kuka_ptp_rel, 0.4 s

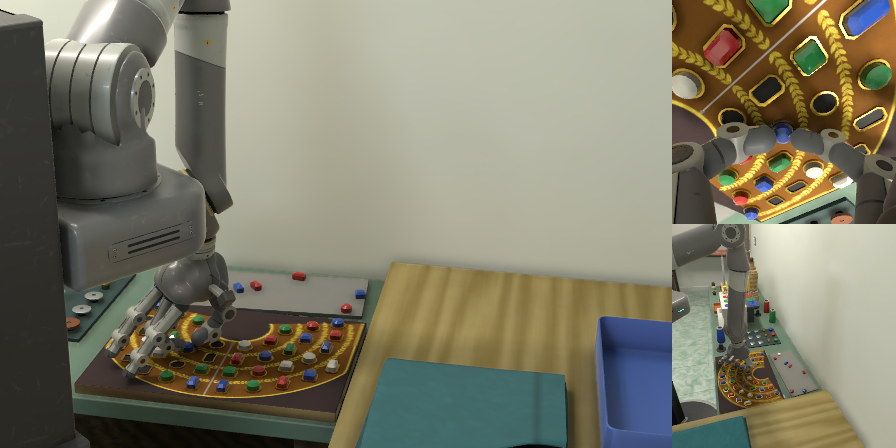R joints -35 61 -1 126 -34 -15 -99, 343 232 30, -2 14 -99, -99 10 4, 12, tips 0 -20 158, 30 118 162, 0 16 160, -30 118 162. Torso joints 900. Base. Camera -590 -1088 892, 64 67 -37, 73 -68 2

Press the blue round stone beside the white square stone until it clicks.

PTP_REL {A1 6.94, A2 -1.29, A3 5.90, A4 0.46, A5 -6.54, A6 5.46, A7 -0.28}
GRIP(17.2)
SET_thumb({thumb_x 0.0, thumb_y -1.6, thumb_z 0.1})
SET_index({index_x 0.0, index_y 4.0, index_z -3.0})
SET_middle({middle_x 0.0, middle_y 3.0, middle_z 0.1})
SET_ring({ring_x 0.0, ring_y 3.9, ring_z -2.9})
